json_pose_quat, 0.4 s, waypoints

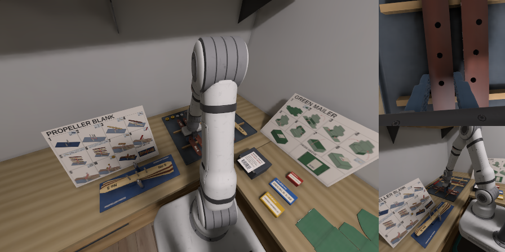R 461 -93 34, 17 2 -99, 5 -100 -1, 33. Base. Camera -1 117 660, 64 -28 -71, -40 -92 0
{"arm": {"position": [0.461, -0.093, 0.034], "rotation": [0.006, -0.996, -0.026, -0.084], "gripper": 0.033}, "base": [0.000, 0.000, 0.000]}

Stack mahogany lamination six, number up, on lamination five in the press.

{"arm": {"position": [0.446, -0.050, 0.086], "rotation": [-0.006, -0.994, 0.065, -0.083], "gripper": 0.000}, "base": [0.001, 0.000, 0.000]}
